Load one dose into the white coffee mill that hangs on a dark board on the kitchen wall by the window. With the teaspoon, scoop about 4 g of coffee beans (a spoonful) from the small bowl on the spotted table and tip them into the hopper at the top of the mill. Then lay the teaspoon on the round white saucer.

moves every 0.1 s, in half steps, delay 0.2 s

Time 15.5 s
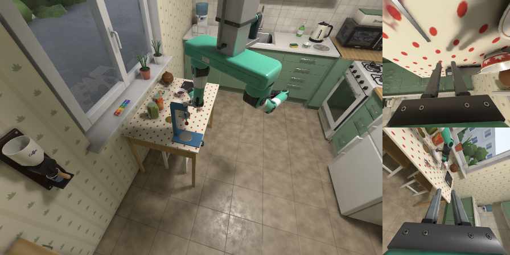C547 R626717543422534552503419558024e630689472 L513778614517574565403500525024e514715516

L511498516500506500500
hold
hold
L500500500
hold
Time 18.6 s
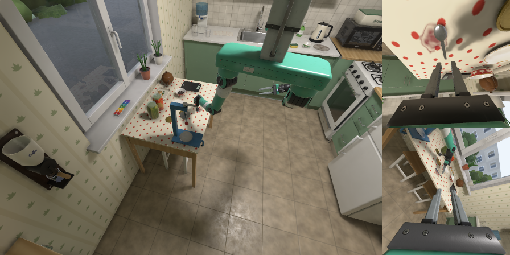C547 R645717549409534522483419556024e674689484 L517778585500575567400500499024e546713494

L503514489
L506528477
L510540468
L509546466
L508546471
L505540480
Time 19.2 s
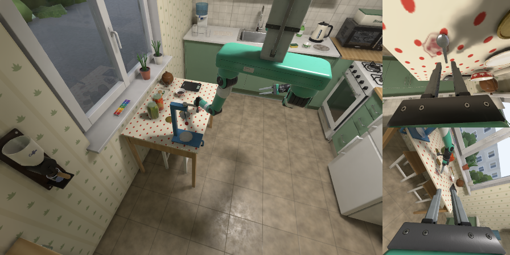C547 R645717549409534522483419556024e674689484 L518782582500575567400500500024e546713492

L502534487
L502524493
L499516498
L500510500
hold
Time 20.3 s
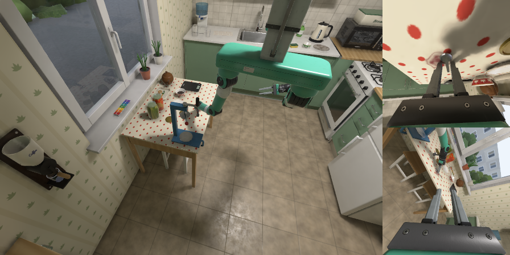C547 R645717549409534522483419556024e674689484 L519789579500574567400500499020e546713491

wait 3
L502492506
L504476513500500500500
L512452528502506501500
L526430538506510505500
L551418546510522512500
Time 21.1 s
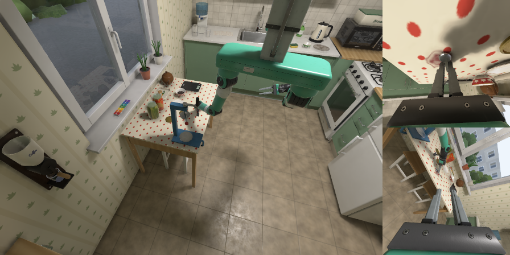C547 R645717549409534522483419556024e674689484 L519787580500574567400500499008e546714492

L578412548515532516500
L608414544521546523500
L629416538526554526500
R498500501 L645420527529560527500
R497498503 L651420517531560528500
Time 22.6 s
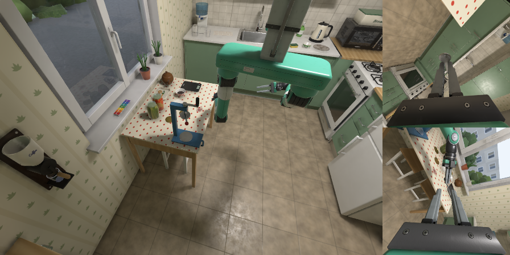C547 R640714553409534523482417552024e671689485 L585741583542543580445442560008e555715474

R476488517506502498500 L615406415542548515500
R473490516506500498500 L606410413541546513500
R468494518 L588422423536538510500
R461500517504500499500 L569436434529532508500
R453508518 L547456453520522505500
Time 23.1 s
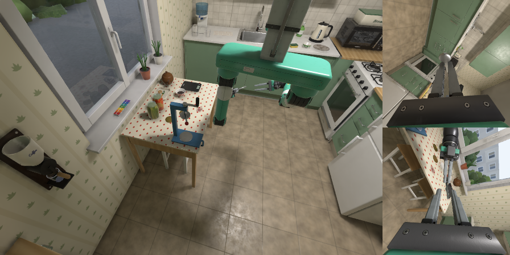C547 R636712556410535525481415550024e669690486 L605726570560530574469423556008e552714466

R447516517 L527472471513514502500
R447520517 L515486485
R450520514
R460516512
R471512508
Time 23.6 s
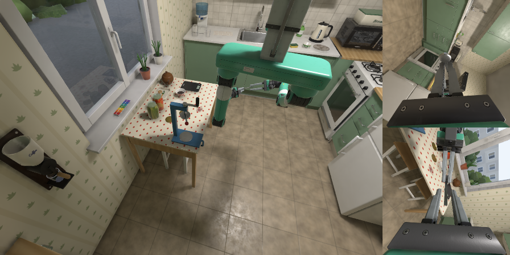C547 R627713559410535525480415548024e665690487 L614717561570522568480415548008e549714463

R481508506
R490504503500500500476
hold
hold
hold
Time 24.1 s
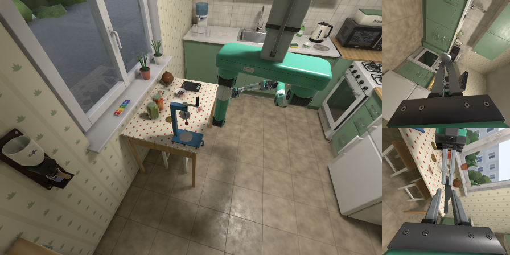C547 R622715561410535525480415548024e662691488 L615717561570522568480415548008e549714463

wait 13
L501498502
hold
hold
hold
L499500502500500500530
hold
hold
L500500500
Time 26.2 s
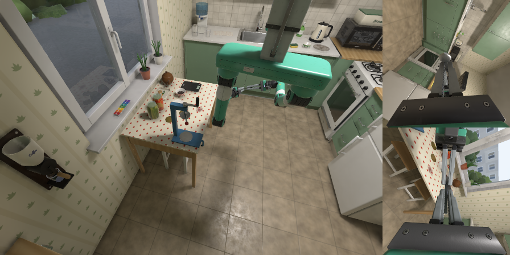C547 R622715561410535526481415548008e662691488 L615717561570522568481415548008e550714463

hold
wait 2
L500500500
L497498497
L489496491
L477494479
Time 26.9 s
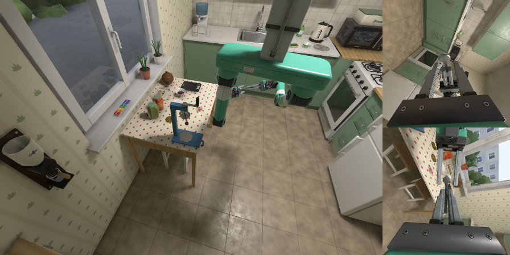C547 R622715561410535525480415548008e662691488 L615717561570522568480415548038e550714463

L464492469498498499500
L452492462494494495500
L439494463487486489500
L434502473478476481500
L432508488469464472500
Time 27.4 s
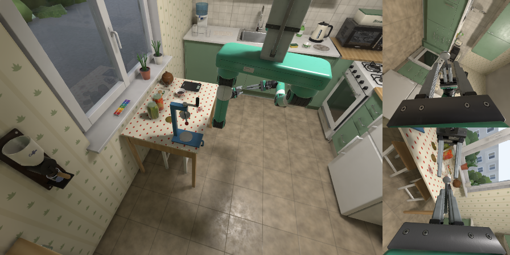C547 R622715561410535525480415548008e662691488 L609716556569523568479416549038e549712458

L434514502462454461500
L435516513460448453500
L437510514461446445500
L439502513466446439500
L442490508472450433500
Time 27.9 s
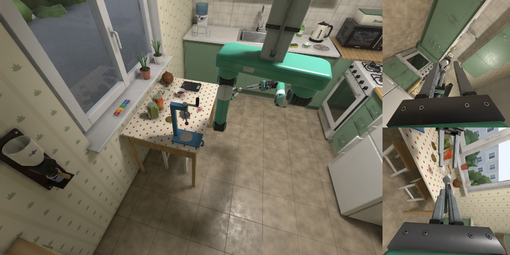C547 R622715561410535525480415548008e662691488 L598717555558525578454431556038e549709448

L447480505477454428500
L454472501483460426500
L463466496488466429500
L476468495492476438500
L484472494496484451500
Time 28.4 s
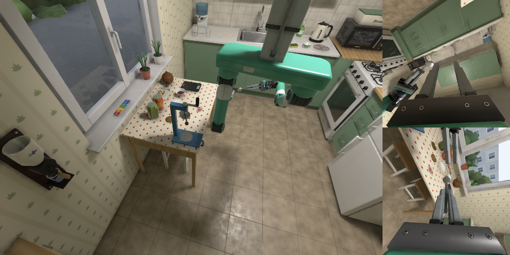C547 R622715561410535525480415548008e662691488 L587715556540519590414474544038e545706443

L492480494499490467500
hold
hold
L500498500501500496500
hold
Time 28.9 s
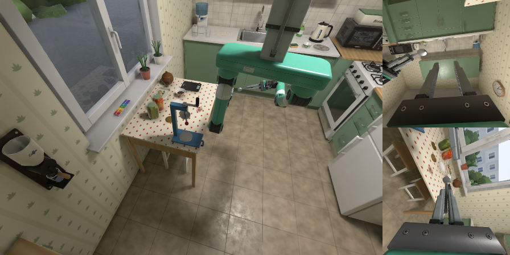C547 R622715561410535525480415548008e662691488 L584711555535511593407499536038e541704440

hold
hold
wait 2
R511502501500504500500
R526506503498510501500
R551512502494518502500
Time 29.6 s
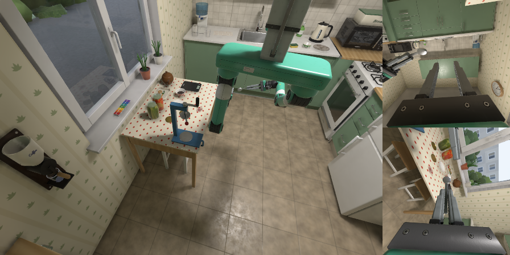C547 R622715561410535525480415548008e662691488 L584710555535510593407500535038e541704440

R574516504490526503500
R602522502485536506500
R627528499481544507500
R652534494480554510500
R671538486478560510500
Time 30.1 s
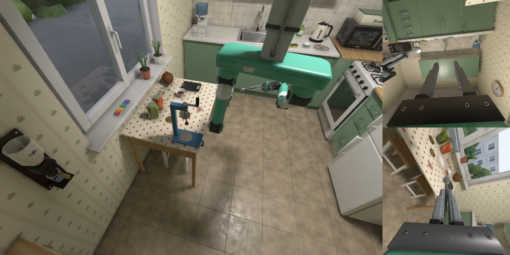C547 R631717561413535534487417553008e665693484 L584710555535510593407500536038e542704440

R682540475477566513500
R688540465475568515500
R686540453478570517500
R683540443478570519500
R680538431481570520500
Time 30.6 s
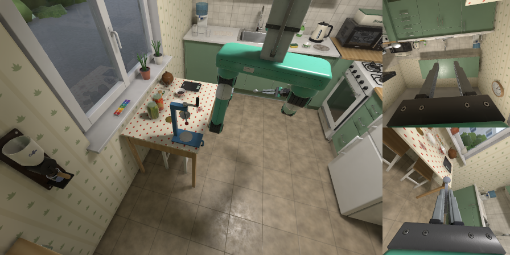C547 R662724558428536559515425564008e673699473 L584710555536510593407500536038e542704440

R677538420481572522500
R671536407484572523500
R666536396486572525500
R657536386487572527500
R651534375489574528500
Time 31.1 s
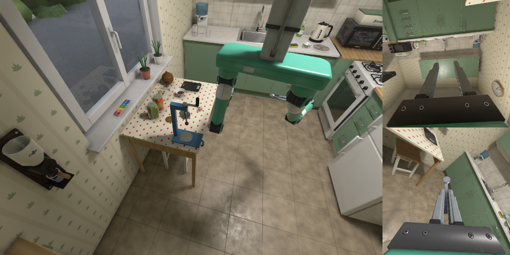C547 R692730548452537579549437560008e677704458 L584710555536510593407500536038e542704440

R642534365491574527500
R634532357494576529500
R623532348496576528500
R614530340498576530500
R601528331502578529500
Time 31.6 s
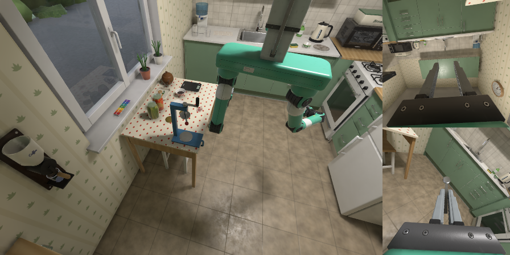C547 R721737526486538591581452533008e674709445 L584710555536510593407500536038e542704440

R591528324504578530500
R578526317506580529500
R567524312508580529500
R553522308512580528500
R540522307514580527500
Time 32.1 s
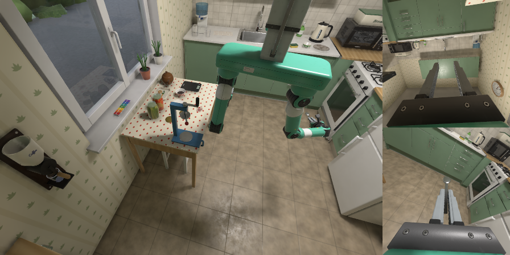C547 R743743492527539588594471484008e666712435 L584710555536510593407500536038e542704440

R526520316515578525500
R517516327515572523500
R507514350514564519500
R503512372513554515500
R499508404509540510500
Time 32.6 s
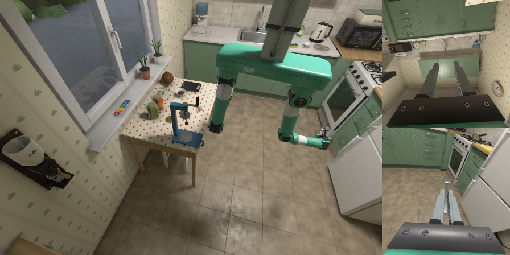C547 R750747457560540569578490438008e656714431 L584710555535510593407500536038e542704440

R497506432506530507500
R499502459
hold
hold
hold
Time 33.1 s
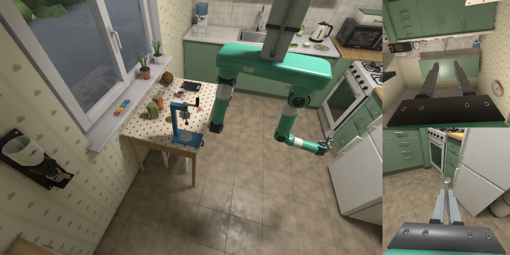C547 R750748439574541553559499419008e651715431 L584710555535510593407500536038e542704440

hold
hold
B497498507
B492495519
R499500498 B485490534
B479485547
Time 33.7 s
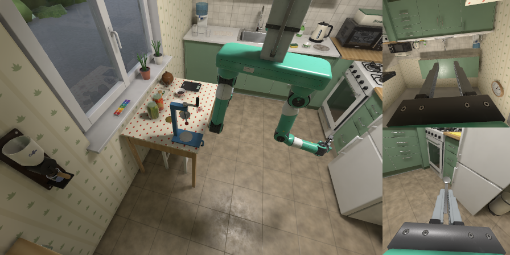C547 R750748438574542552558500418008e651715431 L584710555535510593406500535038e542704440

B474480559
B471477568
B468475576
B466473581
B465472583
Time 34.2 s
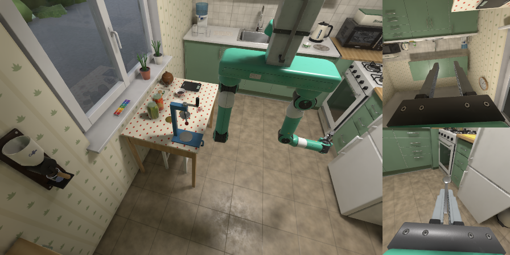C547 R754748451565542564570500429008e657715428 L571710538519510598402500519038e548704418

B465472582
B467474579
L498500501 B470476573
B473479565
B477483554
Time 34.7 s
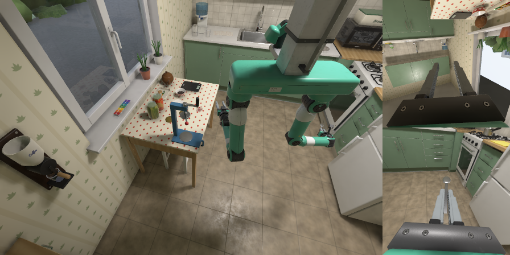C547 R756748473545542579587500451008e669715424 L555711506492510599400500492038e567704384

R500500500501500502500 B482487541
B488491527
B495496513
B500501509
B505505517
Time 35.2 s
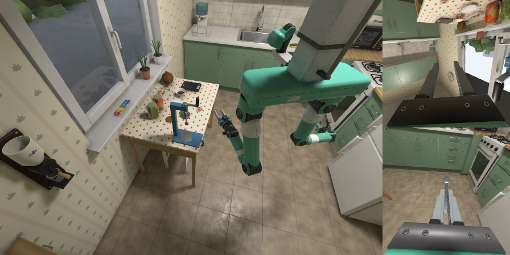C547 R754748486530542586594500467008e676715423 L550711485474510596403500474038e583704366

B507508533
B510511548
B512514560
B514516570
R498500501 B515518577
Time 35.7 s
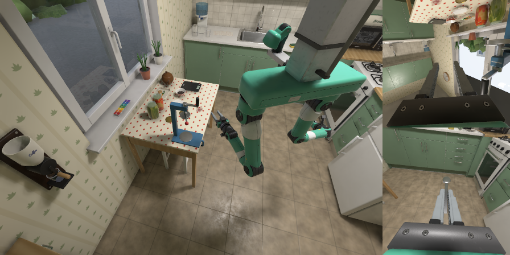C547 R745748499523542588597500475008e673715429 L542711480466510594406500466038e584704365

B515519581
B516520582
B515519580
B515518574
B513515566
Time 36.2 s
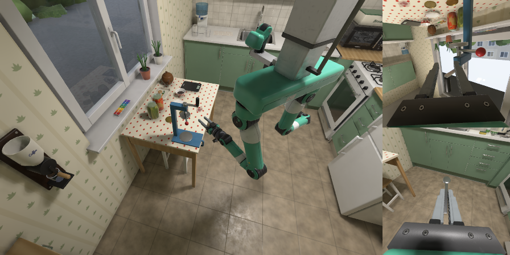C547 R708748533499542591600500501008e656715447 L517711462443510582418500443038e588704362

B511513556
B508510543
B506507528
B503503514
B505499508
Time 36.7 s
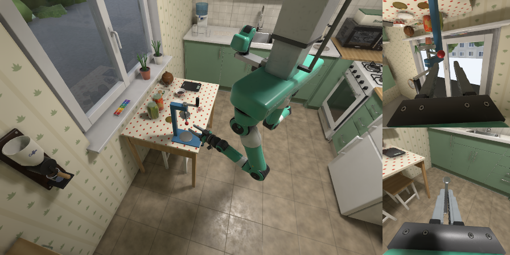C547 R671748553480542588597500522008e640715458 L500710443427510568432500427038e591704360

B512496514
B524494526
B535493540
B546492550
B554491560
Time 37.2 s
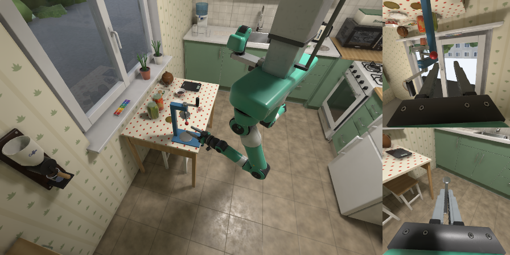C547 R661748561474542587596500528008e634715464 L496711441423510563436500423038e591704364

B561489568
B567489575
B571488579
B573489582
B573488582
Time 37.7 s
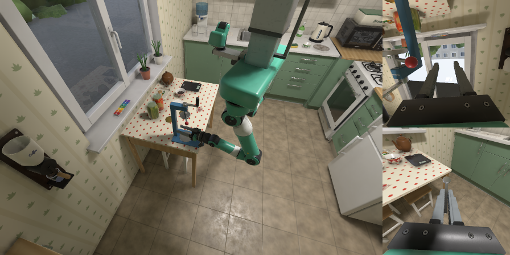C547 R614748593457542580588500547008e608715493 L478711442412510546454500411038e587704386

B572489581
B569489577
B564489572
B558490565
B550491557
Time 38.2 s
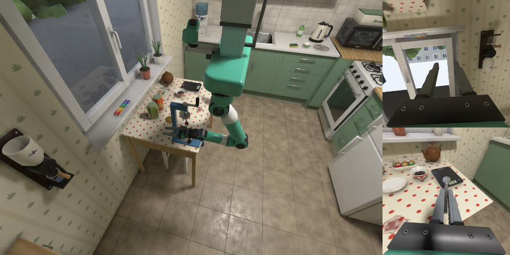C547 R543748619437542565572500570008e565715522 L454711436403510520480500402038e575704413

B541492546
B531494535
B520496523
B509499511
hold
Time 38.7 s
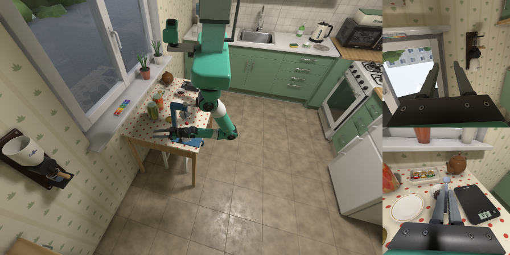C547 R493748626426542552558500582008e533715534 L439710429401510502498500400038e562704428

hold
hold
hold
hold
hold
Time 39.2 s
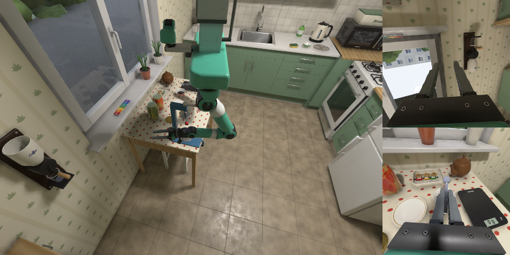C547 R489748625425542551556500583008e530715534 L438711428401510500500500400038e561704429

R500504500 L500504500
R500516500e500516500 L500516500e500516500
R500534500e500534500 L500534500e500534500
R500548500e500550500 L500548500e500550500
R500550500e500552500 L500550500e500552500
R500538500e500542500 L500538500e500542500
